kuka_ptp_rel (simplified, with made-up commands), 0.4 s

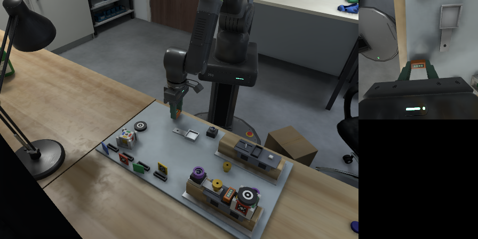R joints 15 49 105 0 26 -90, 436 -167 785, 0 0 -100, 97 -24 0, 37. Torso joints 453. Base. Camera 1187 1 1425, -74 -15 -66, -22 98 2

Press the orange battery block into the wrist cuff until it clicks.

PTP_REL {A1 -2.22, A2 -6.05, A3 -0.32, A4 0.05, A5 6.39, A6 2.16}
GRIP(0.0)
